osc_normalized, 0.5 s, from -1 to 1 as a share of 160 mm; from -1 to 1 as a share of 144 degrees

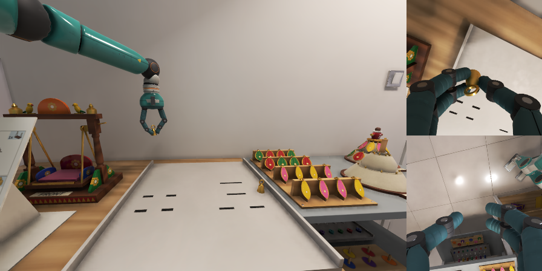R 363 -407 328, 1 1 -100, -65 76 0, 29, tips 0 -24 145, 12 23 146, -12 23 147. L 414 605 194, 0 1 -100, 95 -33 0, 8, tips 0 13 145, 12 -13 147, -12 -12 146. Base. Head 46 11. Camera 173 67 284, 68 70 -20, 72 -70 0

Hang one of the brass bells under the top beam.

[0.000, 0.000, 0.000, 0.000, 0.000, 0.000, 0.53, 0.000, 0.000, 0.000, 0.000, 0.000, 0.000, 0.000, 0.000, 0.000, -0.408, 0.401, 0.481, 0.002, -0.002, 0.068, 1.00, 0.000, 0.000, 0.000, 0.000, 0.000, 0.000, 0.000, 0.000, 0.000, 0.000, 0.000, 0.000, 0.000, 0.000]
